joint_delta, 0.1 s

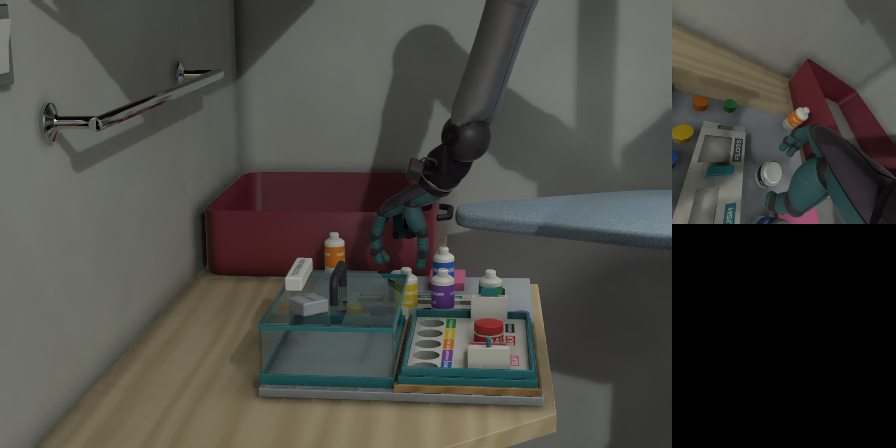R joints 11 70 4 92 12 -19 -12, 609 -67 70, 0 0 -100, 98 -20 -1, 60, tips 15 9 124, 24 84 126, 6 84 125, -10 40 66, -21 39 60. Torso joints 856. Base. Camera -86 1557 541, 44 -87 -23, -90 -44 -2

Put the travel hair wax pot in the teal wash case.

R497500500500503498501501t500499500i500500500m500500500r500500500l500500499
